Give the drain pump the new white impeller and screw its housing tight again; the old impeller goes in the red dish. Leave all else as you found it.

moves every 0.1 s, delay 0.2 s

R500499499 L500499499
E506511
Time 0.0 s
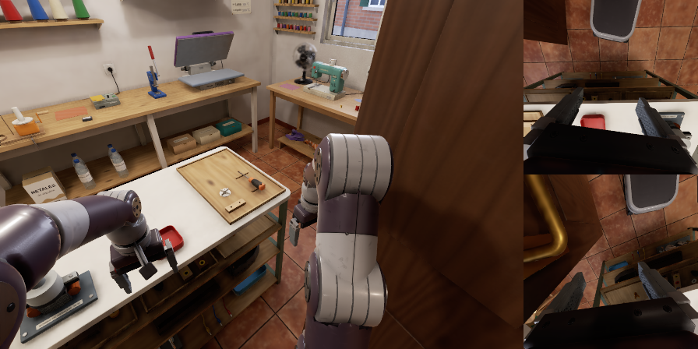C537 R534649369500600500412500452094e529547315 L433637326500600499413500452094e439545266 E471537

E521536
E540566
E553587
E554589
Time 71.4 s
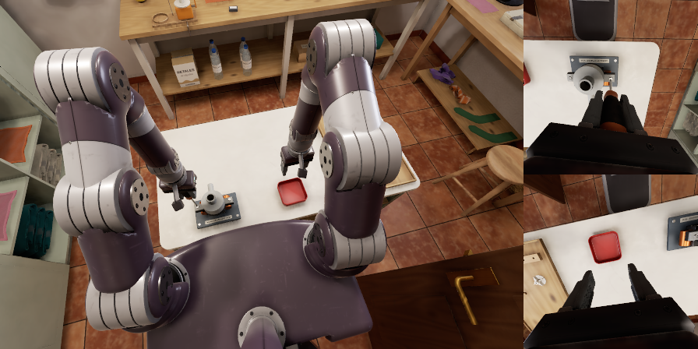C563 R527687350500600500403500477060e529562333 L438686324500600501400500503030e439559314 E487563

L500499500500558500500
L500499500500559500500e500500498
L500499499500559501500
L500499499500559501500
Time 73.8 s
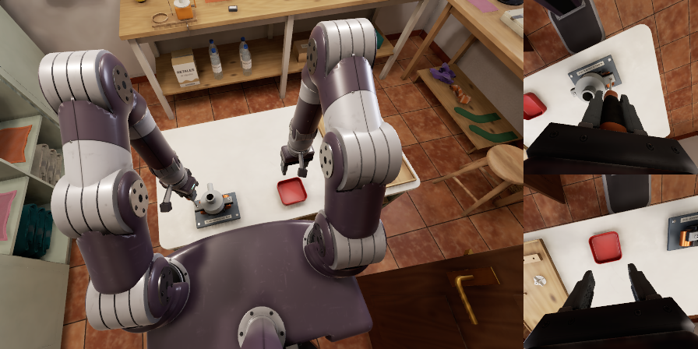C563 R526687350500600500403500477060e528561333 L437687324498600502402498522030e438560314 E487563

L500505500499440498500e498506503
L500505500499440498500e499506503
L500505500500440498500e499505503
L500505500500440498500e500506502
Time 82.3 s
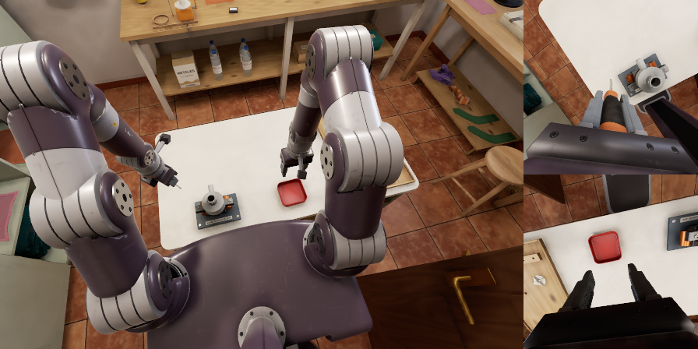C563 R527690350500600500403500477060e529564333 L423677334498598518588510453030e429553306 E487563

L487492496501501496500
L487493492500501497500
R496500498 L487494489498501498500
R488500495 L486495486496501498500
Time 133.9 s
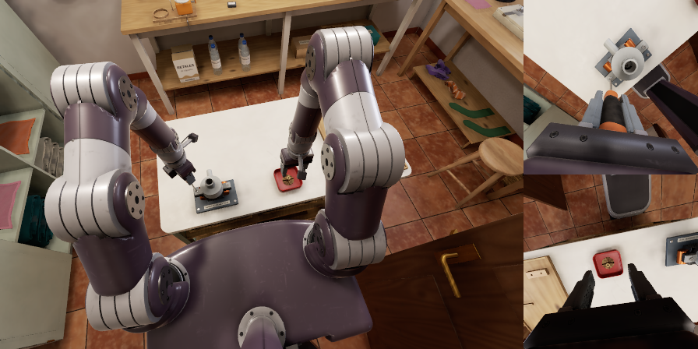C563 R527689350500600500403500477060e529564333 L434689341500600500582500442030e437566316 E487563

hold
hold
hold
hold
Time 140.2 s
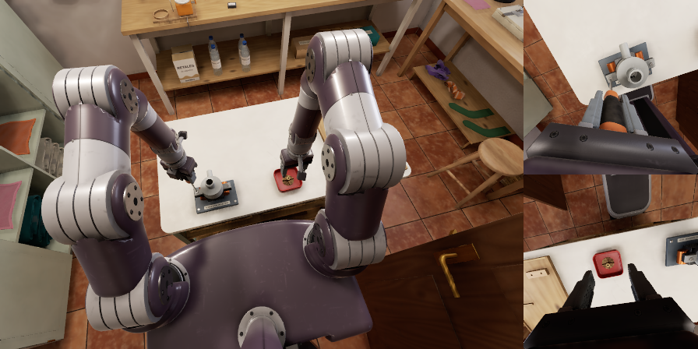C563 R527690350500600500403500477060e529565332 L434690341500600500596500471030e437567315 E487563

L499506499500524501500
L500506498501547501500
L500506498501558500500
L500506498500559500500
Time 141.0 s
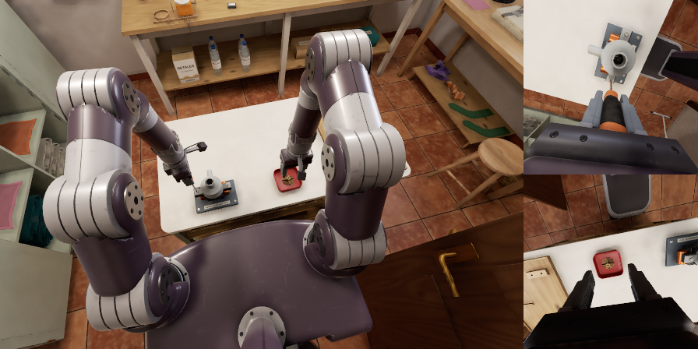C563 R527690350500600500403500477060e529565333 L434692342500600500526500403030e437569317 E487563

L499506497500559500500
L499506497500560500500
L499506498499559501500
L500506498499560502500
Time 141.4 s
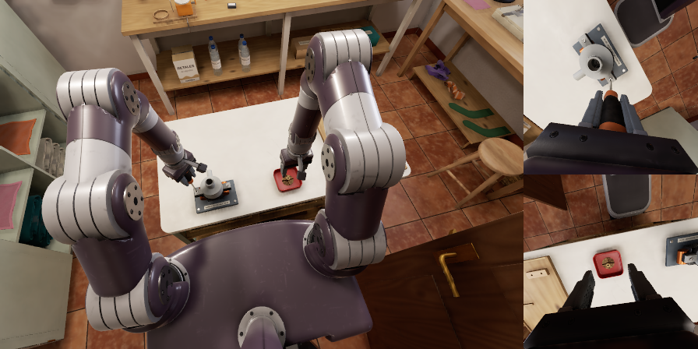C563 R527690350500600500403500477060e529565333 L434692342500600501441501420030e436569316 E487563

L499506498500561501500
L499506498500561501500
L499506498500560501500
L499506498500560501500
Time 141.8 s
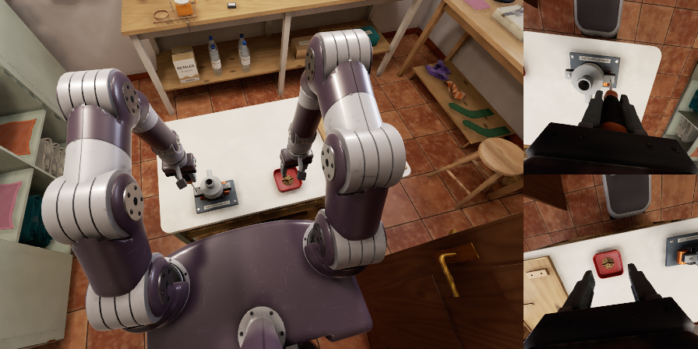C563 R526690350500600500403500477060e528565333 L433692341500600500400500495030e436569316 E487563

L499506498500561501500
L499506498500560501500
L499506499500559501500
L499506499500560501500
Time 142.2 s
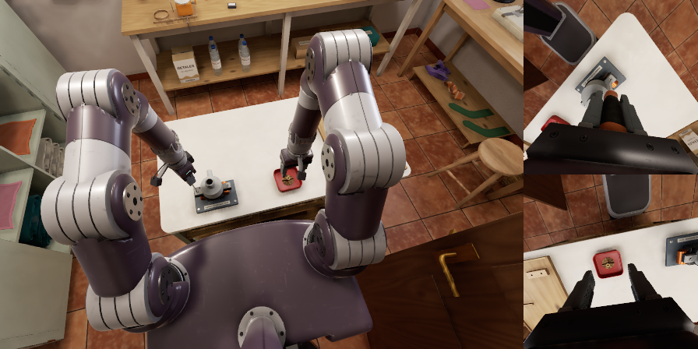C563 R527690350500600500403500477060e529565333 L434692342500600500433500575030e437569316 E487563

L499506498501560501500
L499505498501556501500
L499500498501535501500
L499494499500509501500
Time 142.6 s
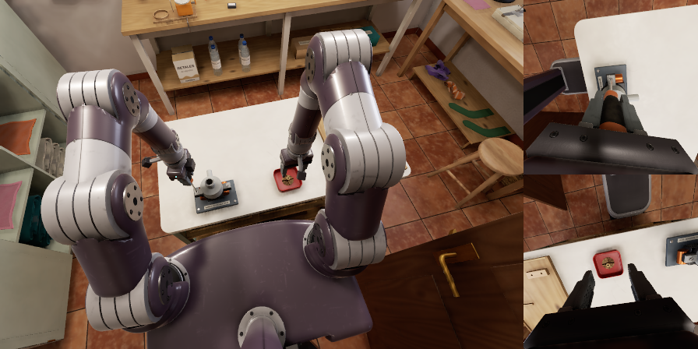C563 R527690350500600500403500477060e529565333 L433692342500600500516500599030e437569316 E487563

L499493499500478500500
L500495498500455500500
L501498497500445500500
L500499498500442500500
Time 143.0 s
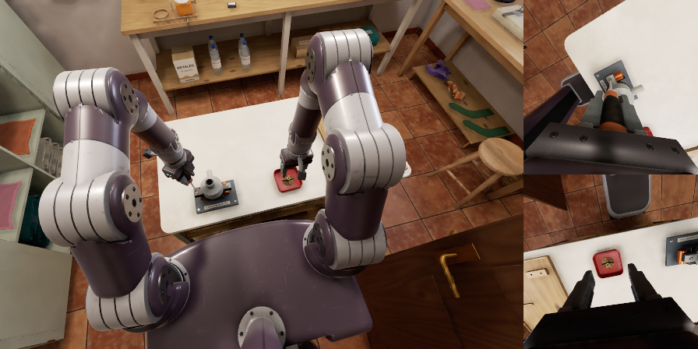C563 R527690350500600500403500477060e529565332 L434690341500600500531500595030e437568314 E487563

L500500499500442499500
L500499500500442499500
L500499499500441500500
L501499499500445500500
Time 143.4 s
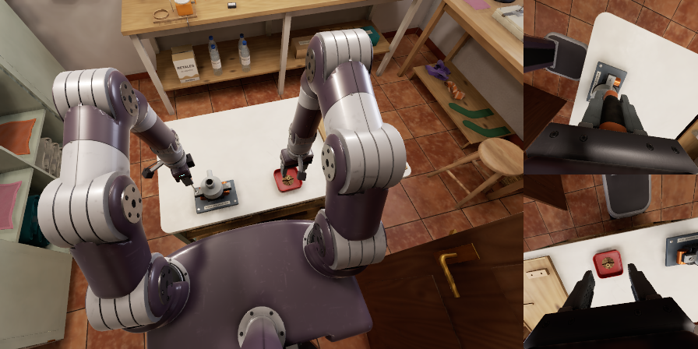C563 R527690350500600500403500477060e529565333 L433690341500600500450500587030e437568315 E487563

L501499498500466499500
L500499498500488499500
L500499499500498500500
hold
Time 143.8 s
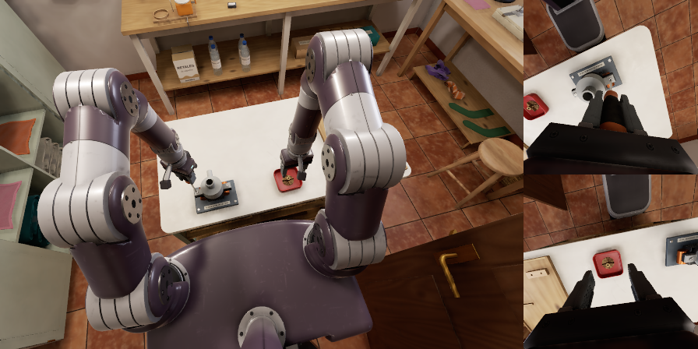C563 R527690350500600500403500477060e529565332 L434690341500600500405500531030e437568314 E487563

hold
L500500499501500500500
L500502500
L500503500
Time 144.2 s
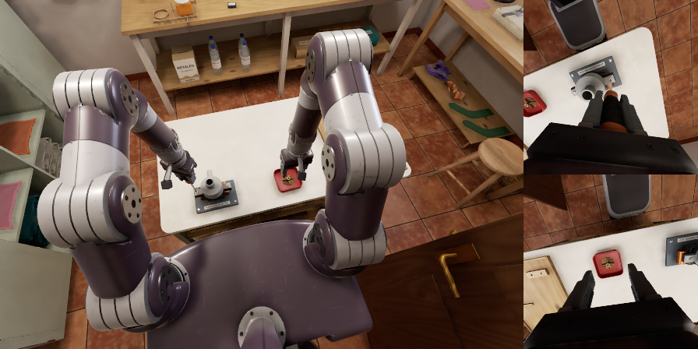C563 R527690350500600500403500477060e529565332 L434690341500600499404500530030e437568314 E487563

L500504499500503500500
L500506499500521500500
L500507499500541500500
L500506499501551500500
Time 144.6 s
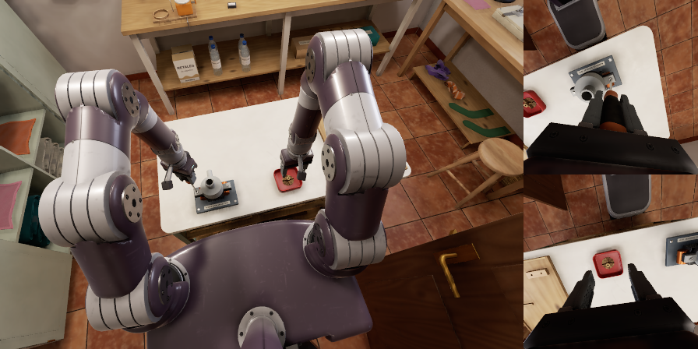C563 R527690350500600500403500477060e529565332 L434691341501600500405500531030e437569315 E487563

L499506499501553500500
L499506500500554500500
L500506500500554501500
L500506499501555501500
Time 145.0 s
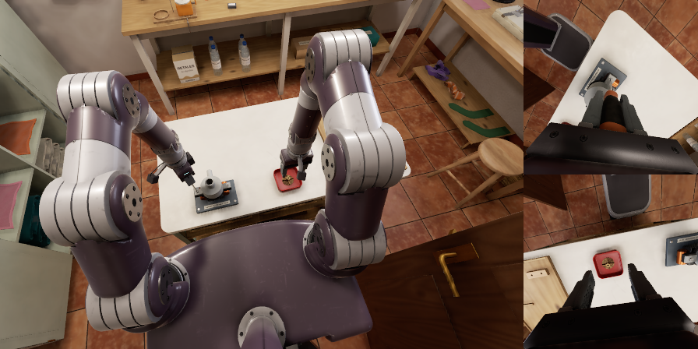C563 R527690350500600500403500477060e529565334 L433692342501600500445501584030e436570316 E487563

L500506499501552500500
L500506499501534500500
hold
hold
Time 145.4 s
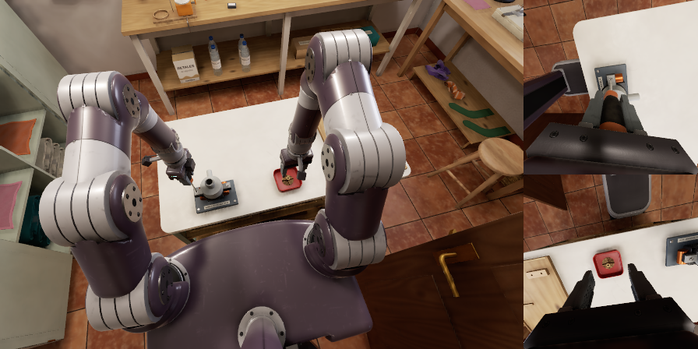C563 R527690350500600500403500477060e528565333 L433692342500600499517501599030e436570316 E487563

hold
L500506499501497500500
L499505499501491500500
L499498499501492500500
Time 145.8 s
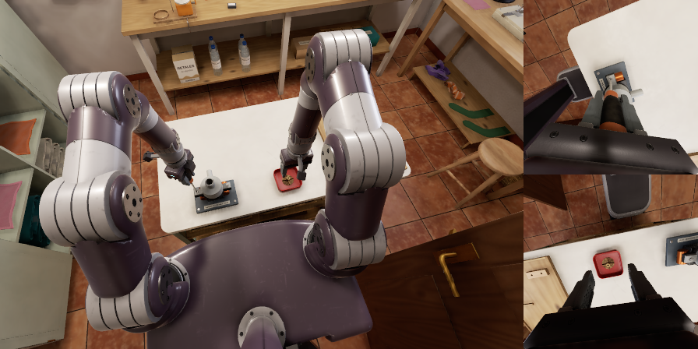C563 R527690350500600500403500477060e529565333 L433692342500600499526501597030e437570316 E487563

L500490499501495500500
L500483498500490500500
L501480496500481500500
L502473495500466500500
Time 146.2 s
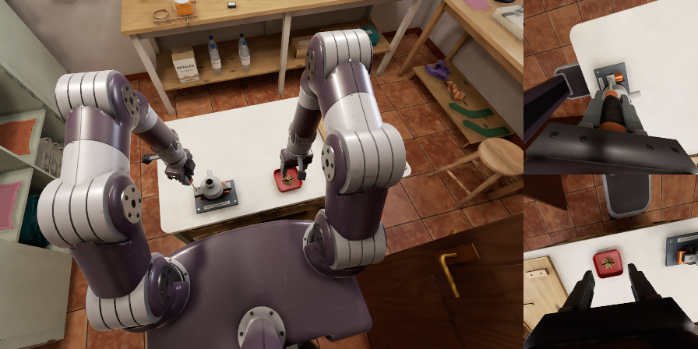C563 R527690350500600500403500477060e529565332 L434690341500600500516500599030e437568314 E487563

L503466495500454499500
L508467497500448499500
L515473500499446499500
L526482503499445499500
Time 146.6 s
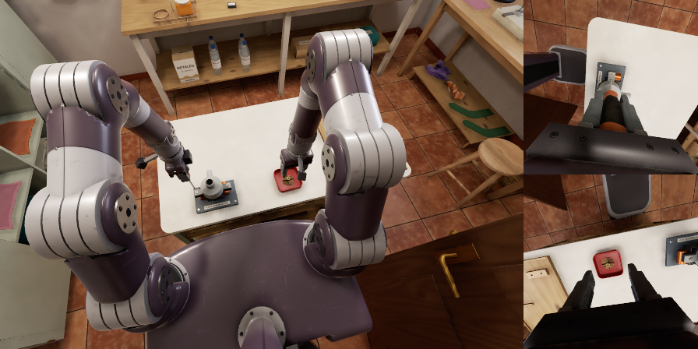C563 R527690350500600500403500477060e529565332 L434679340500600501470500595030e438559308 E487563

L535491506500444499500
L539497509500444499500
L541499509500445499500
L539502509500445499500
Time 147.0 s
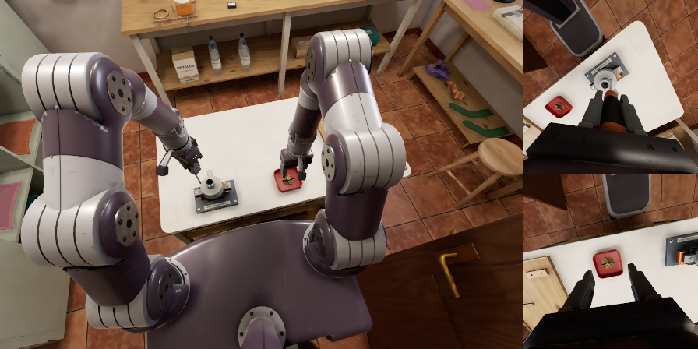C563 R527690350500600500403500477060e529565333 L444671342500600500410500543030e445554305 E487563

L534507509501445499500
L524517507501445499500
L515526506501446499500
L506531505501453498500
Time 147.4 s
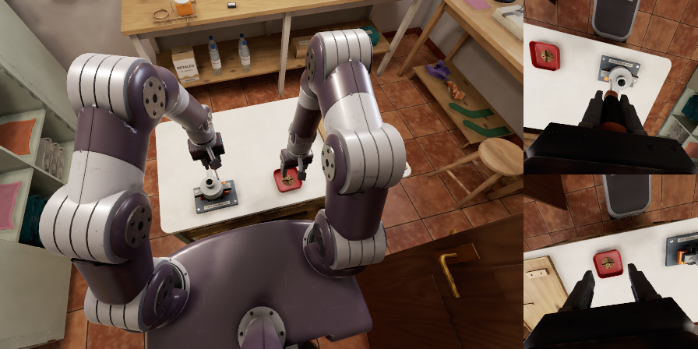C563 R527690350500600500403500477060e529565332 L460673346499600500407499463030e454557307 E487563

L501532504501461499500
L499524502501475500500
L499514499501489500500
L500506498500497499500
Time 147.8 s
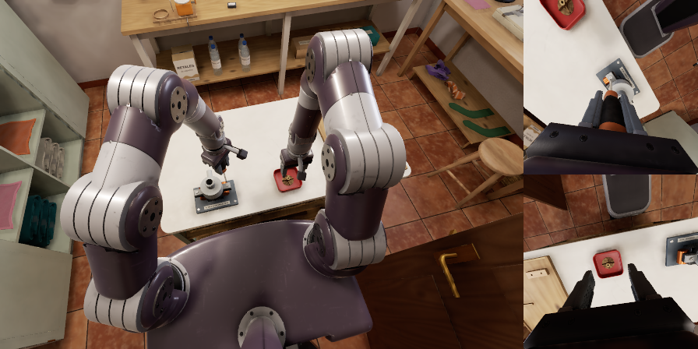C563 R527690350500600500403500477060e529565332 L464685349500600500454500411030e458567314 E487563

L500501498500499500500
hold
hold
hold
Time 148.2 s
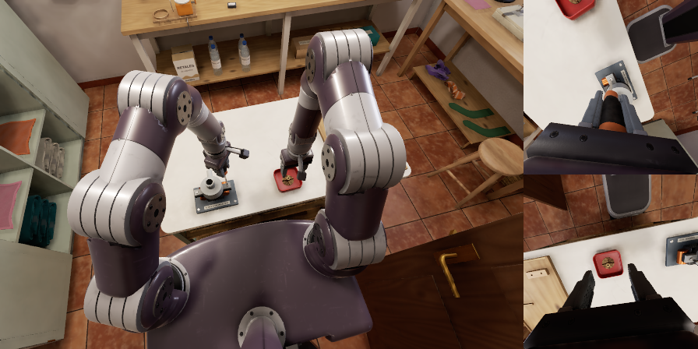C563 R527690350500600500403500477060e529565332 L464689349500600500464500407030e458570315 E487563

hold
L498503499
L498507499500504499500
L498508499500523500500
L499506499500545500500
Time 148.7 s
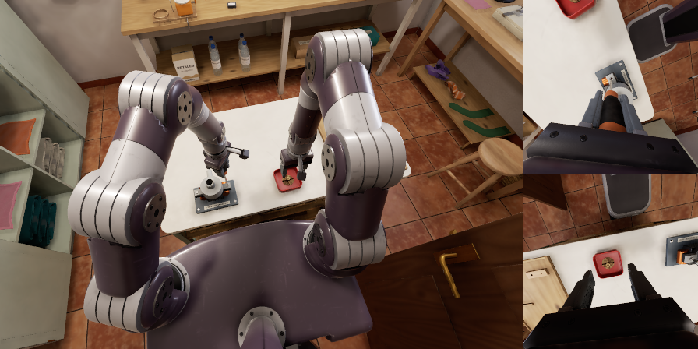C563 R527690350500600500403500477060e529565332 L464690349499600500464500407030e458571316 E487563

L499506499501555500500
L499506498501556500500
L499506499500556500500
L499506499500557501500
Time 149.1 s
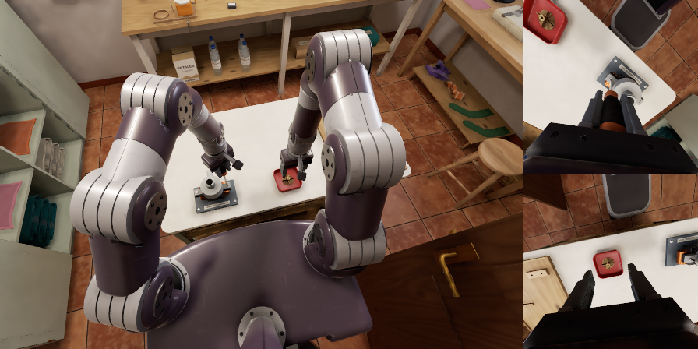C563 R527690350500600500403500477060e529565333 L464691349500600500420500440030e457572317 E487563

L500506499501558501500
L499506499501558500500
L499506499501556500500
L499506499501557500500
